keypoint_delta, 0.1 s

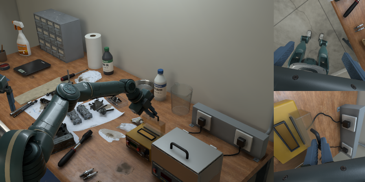R 51 836 1203, 54 82 18, 61 -53 59, 9. L -526 627 965, 0 100 0, 100 0 -4, 110. Camera 1016, -1 51 86, 100 3 0

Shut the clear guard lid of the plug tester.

R476503478498502499503497504 L500500500
